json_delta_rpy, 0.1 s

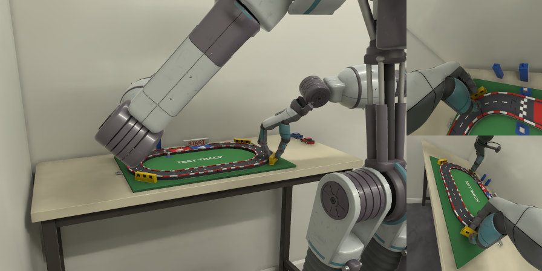R 434 -22 33, 2 3 -100, 69 72 3, 8, tips 21 43 153, 30 72 155, 6 72 154. L 645 419 44, 1 1 -100, -68 -73 -1, 25, tips 22 -35 153, 29 -80 154, 6 -80 155. Base. Camera -653 627 418, 91 -33 -25, -34 -94 -1

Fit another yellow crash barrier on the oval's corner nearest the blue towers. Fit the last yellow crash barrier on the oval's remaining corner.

{"right": {"grip": 0.00}, "left": {"position": {"x": -0.2, "y": 0.2, "z": -0.4}}}
